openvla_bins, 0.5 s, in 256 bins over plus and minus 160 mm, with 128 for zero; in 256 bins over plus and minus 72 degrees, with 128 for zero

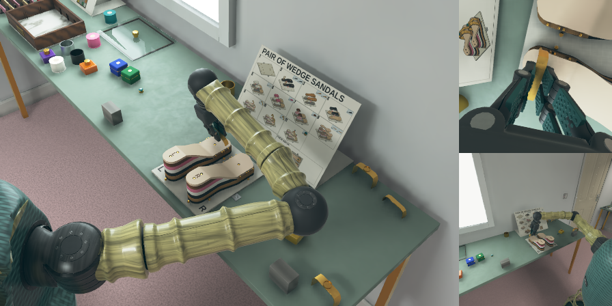R -41 -70 1559, 15 56 82, -75 61 -28, 13. Base. Camera 1138, 0 -71 -70

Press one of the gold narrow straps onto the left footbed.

128 132 132 129 128 128 0 128 128 128
